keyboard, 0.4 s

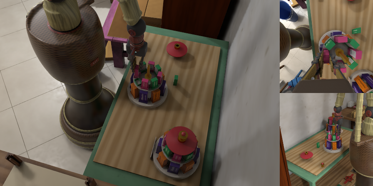R -12 1017 815, 1 100 0, 96 0 -29, 19. Base. Camera 1986, 0 84 54, 100 0 0

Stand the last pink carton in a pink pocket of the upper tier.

> f9 x2
